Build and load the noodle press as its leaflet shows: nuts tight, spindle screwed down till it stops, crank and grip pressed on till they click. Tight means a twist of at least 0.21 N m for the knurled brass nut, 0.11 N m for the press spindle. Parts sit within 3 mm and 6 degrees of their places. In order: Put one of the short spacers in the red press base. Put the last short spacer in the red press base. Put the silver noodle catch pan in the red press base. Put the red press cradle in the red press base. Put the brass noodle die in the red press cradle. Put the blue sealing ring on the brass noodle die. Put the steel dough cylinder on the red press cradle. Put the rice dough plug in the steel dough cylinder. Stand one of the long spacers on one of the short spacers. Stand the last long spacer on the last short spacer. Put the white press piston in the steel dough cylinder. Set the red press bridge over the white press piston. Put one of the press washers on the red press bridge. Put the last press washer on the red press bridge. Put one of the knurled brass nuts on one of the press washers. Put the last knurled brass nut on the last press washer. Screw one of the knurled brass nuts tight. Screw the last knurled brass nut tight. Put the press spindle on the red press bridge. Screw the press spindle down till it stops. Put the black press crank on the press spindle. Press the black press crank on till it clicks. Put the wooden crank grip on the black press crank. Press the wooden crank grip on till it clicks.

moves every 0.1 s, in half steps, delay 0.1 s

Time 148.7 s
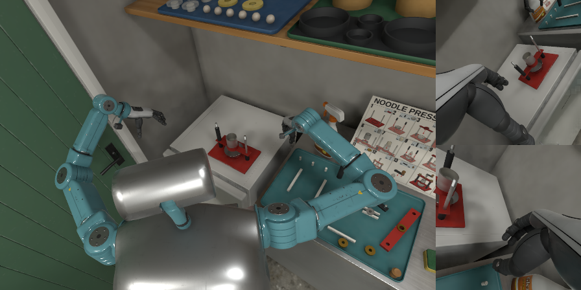C548 R552699425501600502488499599038t515521624i523573625m506574626e589665337 L403674438500600500415500447096t515512623i521394624m504394625e349658373

R600500449
R600498448
R600500448
R600500448
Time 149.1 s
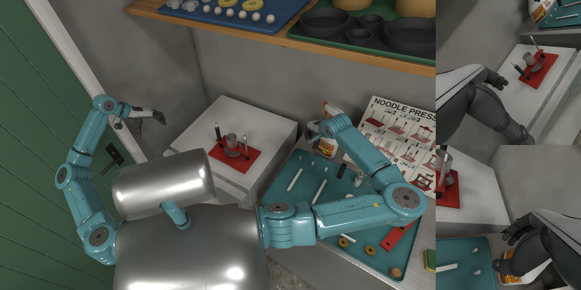C548 R572699414501600501488499599038t515521624i523573625m506574626e591652319 L403674438500600500415500447096t515512623i521394624m504394625e349658373

R600500449
R600498449e494478449
R595506450497500501500e495488460
R585518455
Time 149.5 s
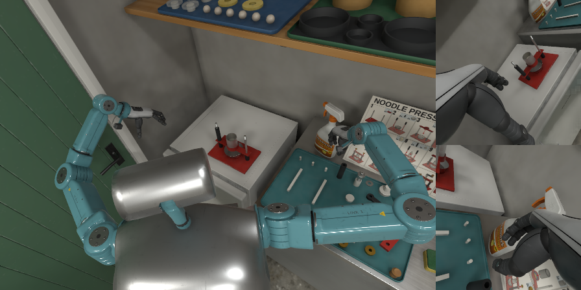C548 R593699403500600501488499599038t515521624i523573625m506574626e590646308 L403674438500600500415500447096t515512623i521394624m504394625e349657373

R564532467
R536544481
R516544491
R506532496
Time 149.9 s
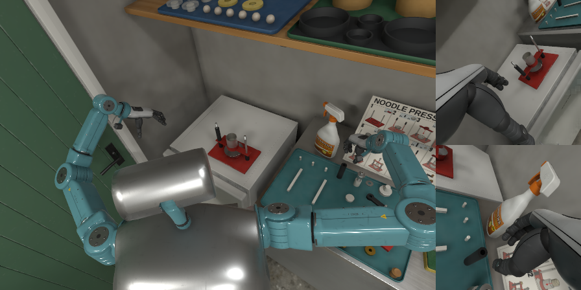C548 R602707398500600500488500599038t515521624i523573625m506574626e590646307 L403674438500600500415500447096t515512623i521394624m504394625e349657373

R502518501
hold
hold
hold
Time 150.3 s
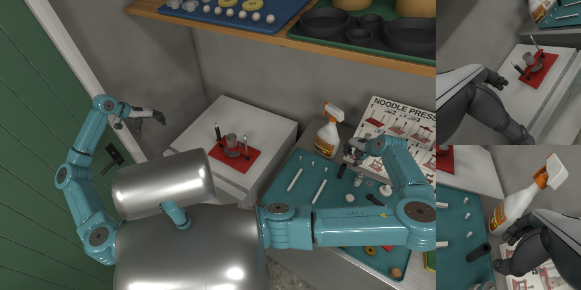C548 R602709398500600500488500599038t515521624i523573625m506574626e590647307 L403674438500600500415500447096t515512623i521394624m504394625e349657373

R496502499
R490506499
R484512497
R479516495
R479524495
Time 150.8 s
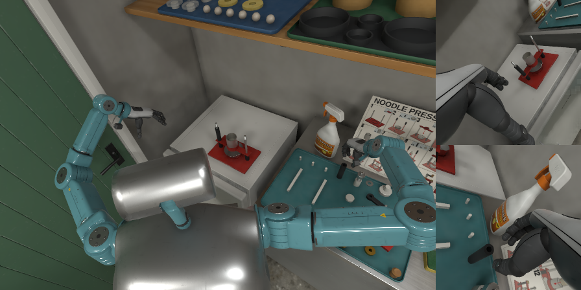C548 R600711398500600500488500599038t515521624i523573625m506574626e590646306 L403674438500600500415500447096t515512623i521394624m504394625e349657373

R480530495502500501500
R488532498
R496528501
R497522501
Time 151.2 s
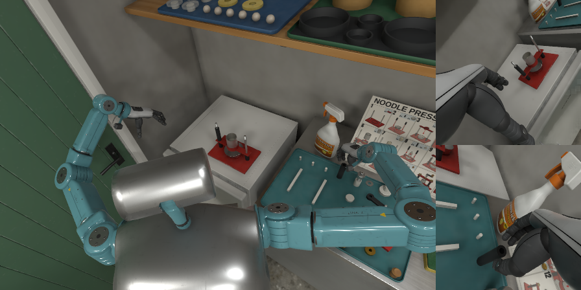C548 R597717397500600501488499599038t515521624i523573625m506574626e590646307 L403674438500600500415500447096t515512623i521394624m504394625e349657373

R500514500
hold
R500502500
hold
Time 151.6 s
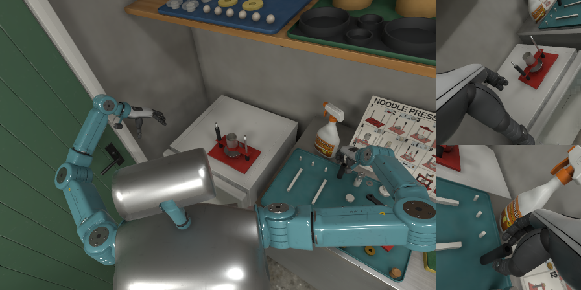C548 R597719397500600501488499599038t515521624i523573625m506574626e590647307 L403674438500600500415500447096t515512623i521394624m504394625e349657373

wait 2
Rt500505500i500496500m500494500
hold
Ri500496500m500494500
Rt500504500i500496500m500494500
Rt500504500i500496500m500494500
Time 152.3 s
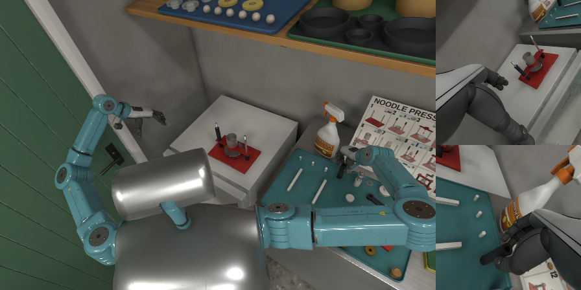C548 R597719397500600501488499599028t516525624i523569625m506567626e590647307 L403674438500600500415500447096t515512623i521394624m504394625e349657373

Ri500496500m500494499
Rt499504500i500496500m500494499
Rt499504500i500496500m500495500
Rt500499500i500496500m500501500
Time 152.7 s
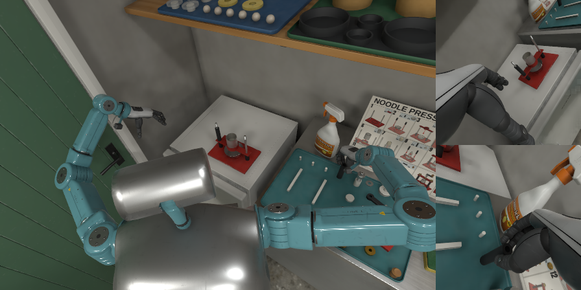C548 R597719397500600501488499599018t515529624i523564625m506561625e590647307 L403674438500600500415500447096t515512623i521394624m504394625e349657373

Rt500499500i500495500m500501500
Ri500495500
Ri500495500
Rt500504499i500500499m500498499
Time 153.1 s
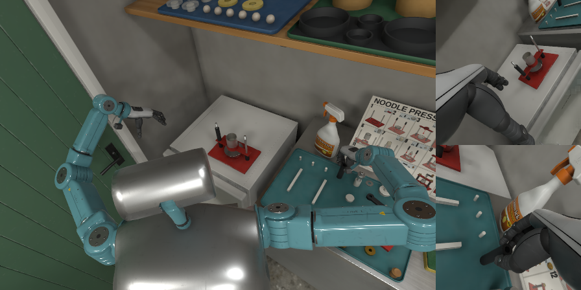C548 R597719397500600501488499599017t515527625i524559626m506561626e590647307 L403674438500600500415500447096t515512623i521394624m504394625e349657373

Rt501509498i500499499m500496499
Rm500497499
Ri499497499
R500496500t500507498i499496498m500496498
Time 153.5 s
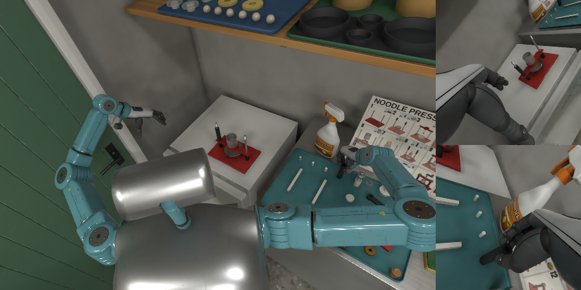C548 R597719397500600501488499599015t515530624i524560625m506560625e590647307 L403674438500600500415500447096t515512623i521394624m504394625e349657373

R500490500t500508498i499495499
R500480500
R500468500
R492456504
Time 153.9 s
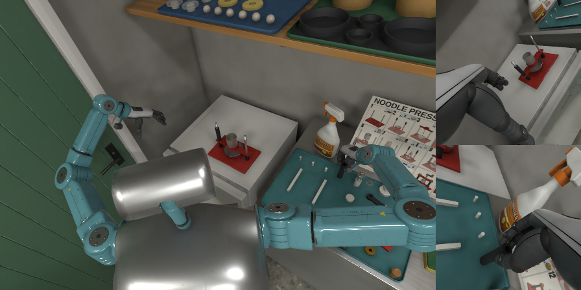C548 R597717397500600501488499599014t515530624i524559625m507560625e590646306 L403674438500600500415500447096t515512623i521394624m504394625e349657373

R480444510
R457446521
R431456534
R412468542
